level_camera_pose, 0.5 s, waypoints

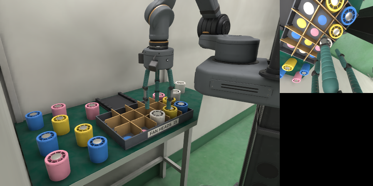R 62 283 627, 0 100 0, 88 -1 47, 72. Base. Camera 389, 0 36 93, 100 1 0
R515571407500600500588499547072 B500500500

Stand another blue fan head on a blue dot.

R515571407501600500588499547072 B509523500
